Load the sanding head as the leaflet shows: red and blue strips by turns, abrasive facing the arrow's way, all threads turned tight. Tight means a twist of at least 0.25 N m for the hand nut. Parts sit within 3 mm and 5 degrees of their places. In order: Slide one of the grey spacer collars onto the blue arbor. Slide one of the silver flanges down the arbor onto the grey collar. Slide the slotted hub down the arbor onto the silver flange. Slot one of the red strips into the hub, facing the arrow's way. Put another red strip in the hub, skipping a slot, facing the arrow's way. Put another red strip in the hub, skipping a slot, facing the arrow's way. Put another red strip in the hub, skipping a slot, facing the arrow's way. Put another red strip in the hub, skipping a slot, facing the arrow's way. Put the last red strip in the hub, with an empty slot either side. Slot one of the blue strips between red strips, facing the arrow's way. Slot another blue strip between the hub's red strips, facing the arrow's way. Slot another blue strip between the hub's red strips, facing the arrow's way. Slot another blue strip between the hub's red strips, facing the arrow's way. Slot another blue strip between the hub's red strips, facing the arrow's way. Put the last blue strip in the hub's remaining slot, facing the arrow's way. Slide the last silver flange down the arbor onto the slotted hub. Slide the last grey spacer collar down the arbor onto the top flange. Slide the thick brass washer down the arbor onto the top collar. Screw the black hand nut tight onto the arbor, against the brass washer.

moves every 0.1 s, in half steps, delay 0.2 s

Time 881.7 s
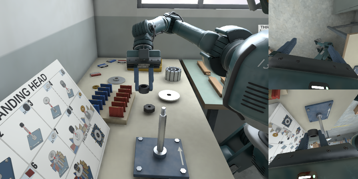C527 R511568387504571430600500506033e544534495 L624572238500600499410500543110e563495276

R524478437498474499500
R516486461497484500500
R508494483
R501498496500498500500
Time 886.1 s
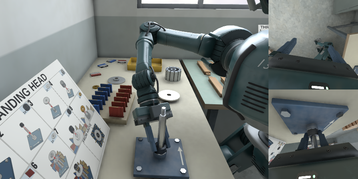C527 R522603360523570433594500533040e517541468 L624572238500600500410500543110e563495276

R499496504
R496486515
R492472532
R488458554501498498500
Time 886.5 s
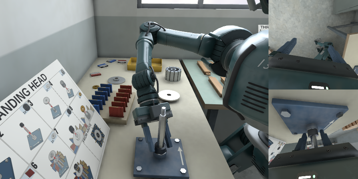C527 R521602361523571433594500533046e518540469 L624572238500600500410500543110e563495276

R491454575501498498540
R508470599500496500540
R525488617500494500540e590510595
R534502624500492500540
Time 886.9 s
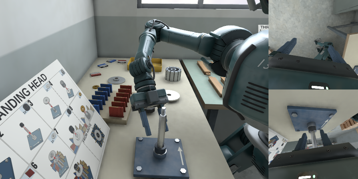C527 R520594372524571433594500534049e525540479 L624572238500600500410500543110e563495276

R538510625501492498540
R541514625501492498534
R541514625500490497500
R541512625501490498500
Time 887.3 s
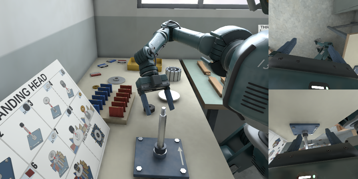C527 R527594402527571435592500538090e555546503 L624572238500600500410500543110e563495276

R540512626500490500500
R541514625500492500500
R538514620501492498500e599518505
R533512606501492498500e574516497
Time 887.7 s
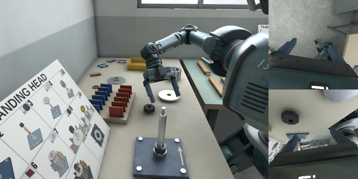C527 R536597430531570436590501544110e582551509 L624572238500600500410500543110e563495276

R525510587501494498500e552512496
R518508561501494498500e535508497
R511504537
R505502517
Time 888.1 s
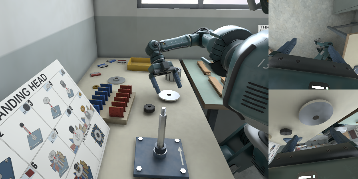C527 R542599449533570437588501547110e594554509 L624572238500600499410500543110e563495276

hold
hold
hold
hold
R499514502
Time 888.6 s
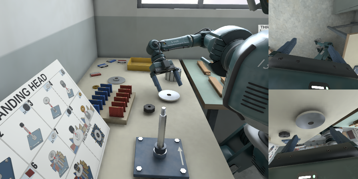C527 R543599454535571438587500549110e596554509 L624572238500600499410500543110e563495276

R499526502
R499528502
R499526502
R499524502
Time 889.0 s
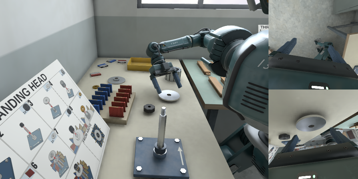C527 R543603454535570438587500549110e595554509 L624572238500600499410500543110e563495276

R500524500
R500522500
R500518500502500501470
R500510500
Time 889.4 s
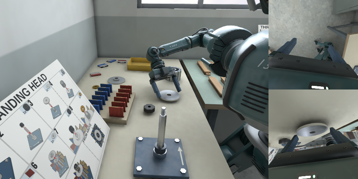C527 R543608454535570438587500549110e594553509 L624572238500600499410500543110e563495276

hold
hold
R498498499
R497486495
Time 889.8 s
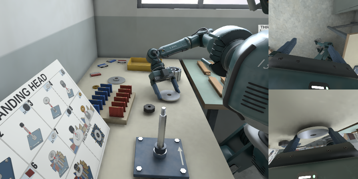C527 R543610454535571439587500549099e594553509 L624572238500600499410500543110e563495276

R494472485
R484462462
R473454438
R464448417
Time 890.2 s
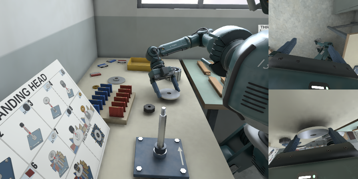C527 R542606452534571439587500549099e593553509 L624572238500600499410500543110e563495276

R460444406
R459440401
R459438398
R459438398e397468472
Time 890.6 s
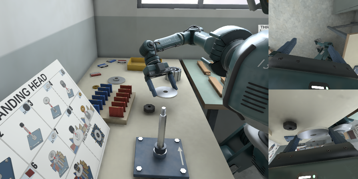C527 R534594433535571439587500550099e579551509 L624572238500600499410500543110e563495276

R457440399e396460463
R455440400e398452452
R456440398500502500500e402452443
R457438399
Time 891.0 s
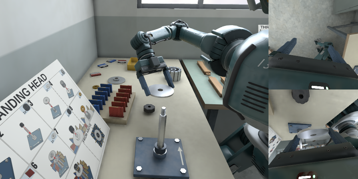C527 R525581411535571439587500550099e556544503 L624572238500600499410500543110e563495276

R458440402
R462448413
R466456427
R476468447
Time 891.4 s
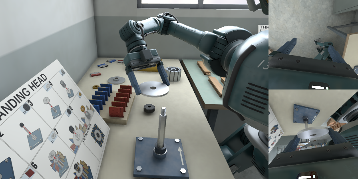C527 R516567387535571439587499550099e532532486 L624572238500600499410500543110e563495276

R485480468
R493490487
hold
R498498499
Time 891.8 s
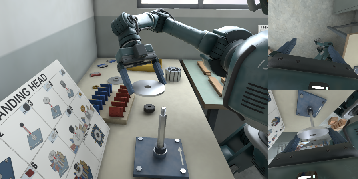C527 R512562379535571439587500549099e527529479 L624572238500600499410500543110e563495276

hold
R500500500
hold
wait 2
R510500485e496490492
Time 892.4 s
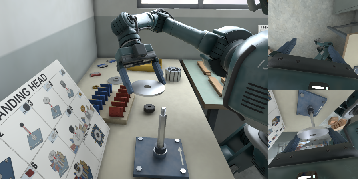C527 R512562379535571439587500549099e527529478 L624572238500600499410500543110e563495276

R518500468e491488485
R526502454e486486476
R531504445
R532502444
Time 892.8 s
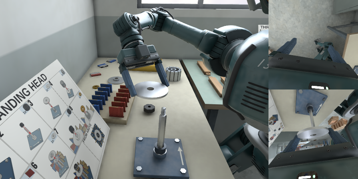C527 R514562374535571439587500549099e526528477 L624572238500600500410500543110e563495276

R530502450
R520510465
R509518482
R504526495
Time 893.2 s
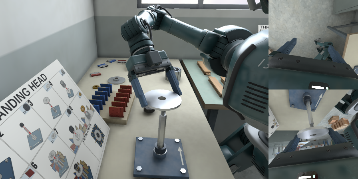C527 R521563363535571439587500549099e522525469 L624572238500600500410500543110e563495276

R503530500
R500528500
R499522502
R499518502
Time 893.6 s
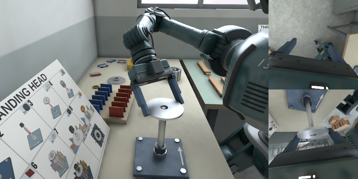C527 R522569361535571439587500549099e520527467 L624572238500600499410500543110e563495276

R500516500e500500500
R500526500e498502499
R500540500
R502550501
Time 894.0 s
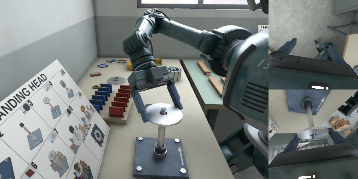C527 R522573361535571438587500549099e520528467 L624572238500600500410500543110e563495276

R502554501
R500558500
R502558501
R502554501
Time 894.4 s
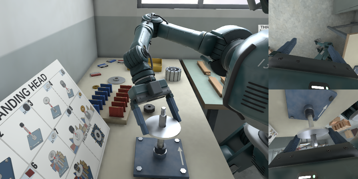C527 R522585361535571438587500549099e518533467 L624572238500600499410500543110e563495276

R502548501
R502534501500500500500
R502520501
R502508501
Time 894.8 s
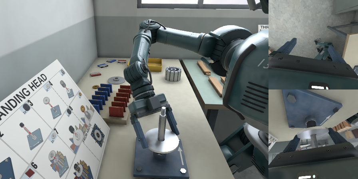C527 R522597361534571438587500549099e517540466 L624572238500600500410500543110e563495276

hold
hold
R500500500500500500500
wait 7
R500500500500500500511
hold
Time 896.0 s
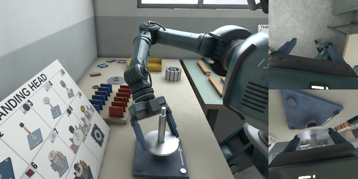C527 R522597361535570438587500549099e517540466 L624572238500600499410500543110e563495276

hold
hold
R499498502
R493488512
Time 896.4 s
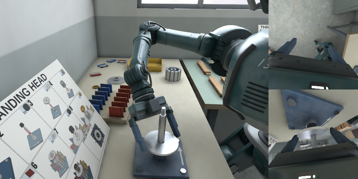C527 R522597361535570438587500549110e517540466 L624572238500600499410500543110e563495276

R486474527502500501500
R475454544
R468436559500500500495
R470430576503500500500
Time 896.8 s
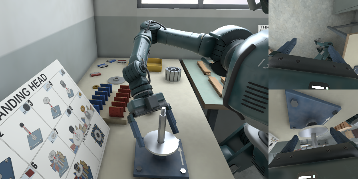C527 R520595364534571438587500549110e518539469 L624572238500600499410500543110e563495276

R482440590506500502500
R505466609511500506500e566486571
R528492625517500508500e583494579
R540506632518502509500e597508580
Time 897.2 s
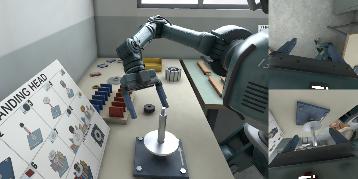C527 R514581380533572440588500548105e527536481 L624572238500600500410500543110e563495276

R543510632521502509500
R545512630521502509500
R543514632521502509500
R543512632523500510500
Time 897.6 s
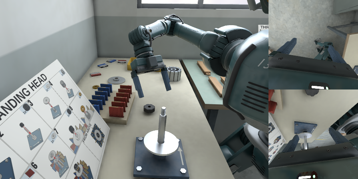C527 R522580408527582449588501547105e548537499 L624572238500600499410500543110e563495276

R545512633523500510500
R545512633521502509500
R545512633521502509500e613562503
R543512632521500509500e607550494
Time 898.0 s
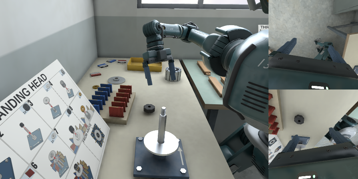C527 R531583437519590462589501545105e574549509 L624572238500600500410500543110e563495276

R543512632521502509500e606522485
R542512633524502509500e607492481 L500500500
R544510635524502509500e602468474
R544510635522502507500e601452470
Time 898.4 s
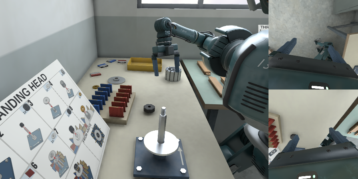C527 R541586466511596474590501543105e599559508 L624572238500600499410500543110e563495276

R543510632521502509500e589438466
R538508622521502509500e569438465
R531506602519502508500e544460474
R523506574515500504500e525488484
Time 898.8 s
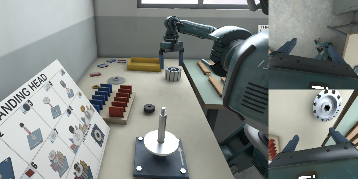C527 R551588495504599489591501542105e621550501 L624572238500600499410500543110e563495276

R514504547509500502500
R505502522504500501500
hold
hold
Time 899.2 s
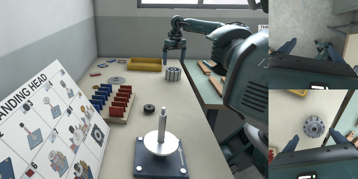C527 R556589512500600499591500541105e628545497 L624572238500600500410500543110e563495276

hold
hold
R501518498
R502534494
R502538494
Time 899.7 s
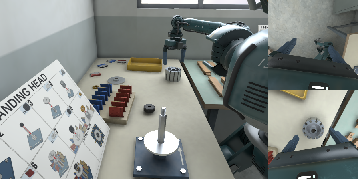C527 R556589513500600500591500541105e628545497 L624572238500600500410500543110e563495276

R502536494
R501532496
R501526498e504508498
R500524500e500508500
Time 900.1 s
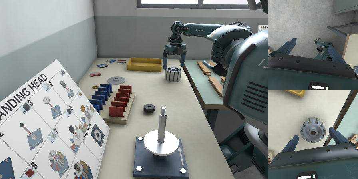C527 R557597511500600500591500541105e630546496 L624572238500600499410500543110e563495276

R500522500502500501465e504508498
R500512500
R500504500500500500500
hold
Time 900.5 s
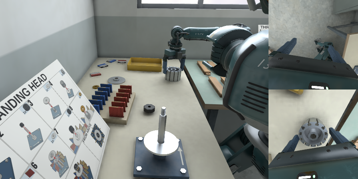C527 R556602511500600500591500541104e630547496 L624572238500600499410500543110e563495276

hold
hold
R500498500
R497486495
R490474484500502500500
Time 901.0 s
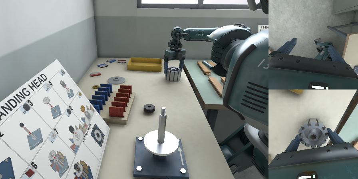C527 R557602511500600500591500541090e630547496 L624572238500600499410500543110e563495276

R471466459500506500500
R456460434500508500500
R442458415500510500500e444498532
R435460402500512500500e423502539
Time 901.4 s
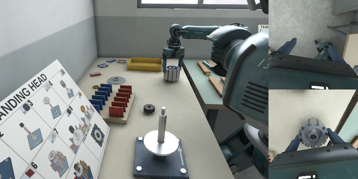C527 R552598505500600500592500538090e628546497 L624572238500600499410500543110e563495276

R430460398500512500500e408502542
R431460397500512500500
R433460398499512502500
R434460396499512502500
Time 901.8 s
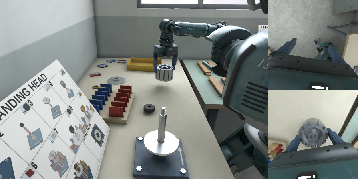C527 R538589484500600501595499530090e611546505 L624572238500600499410500543110e563495276

R441458394500512500500
R448458389500512500500
R456458385499512502500
R467458384499512502500e358496456
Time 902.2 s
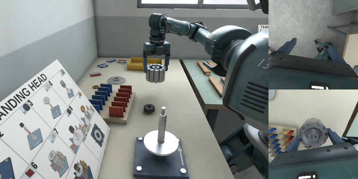C527 R525581461500600501598499521090e582546509 L624572238500600499410500543110e563495276

R480458381500514500500e362486441
R489458379500514500500e377468433
R498460378500512500500e396444425
R505458378500512503500e411432416
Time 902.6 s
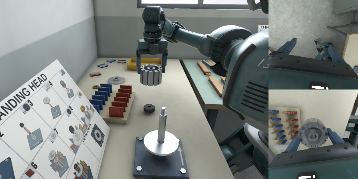C527 R518571431500600500599499510090e543544496 L624572238500600499410500543110e563495276

R510458378500512503500e426424410
R512460379500512500500e436428400
R510460378500514500500e444438394
R511462381499514502500e455448390
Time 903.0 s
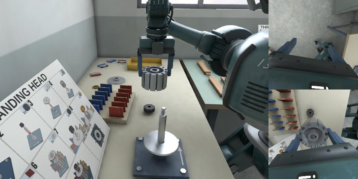C527 R519564408500600501600500503090e529532482 L624572238500600499410500543110e563495276

R511464393499510502500e469456401
R507470411497508500500e481466415
R504478437497506500500e491476441
R502484458499504502500
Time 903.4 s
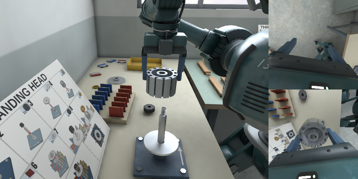C527 R522557383500600501600500494090e518520458 L624572238500600499410500543110e563495276

R501490480
R499494494498502499500
hold
hold
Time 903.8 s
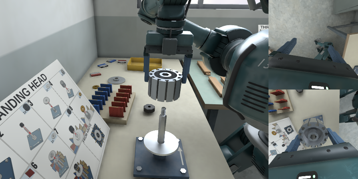C527 R523555376499600501600501492090e517516448 L624572238500600500410500543110e563495276

hold
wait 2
R500498484
R496498466
R494500449
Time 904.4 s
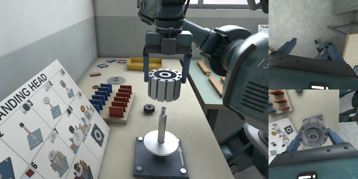C527 R522555375500600500600500491090e517517447 L624572238500600499410500543110e563495276

R494502444
R495506455
R498510470
R500516487
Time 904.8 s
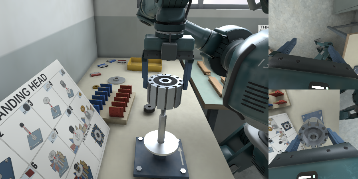C527 R521556365500600500600500491090e515516437 L624572238500600499410500543110e563495276

R500522497
R502524501
R502522501
R500516500
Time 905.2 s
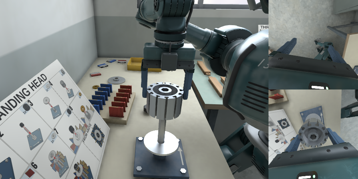C527 R521560362500600500600500491090e515518435 L624572238500600499410500543110e563495276

R500512500
R500514500
R500522500
R500534500
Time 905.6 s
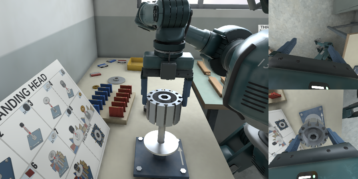C527 R521565362500600500600500491090e514520436 L624572238500600499410500543110e563495276

R500546500
R500550500
R500548500
R500546500e496516499
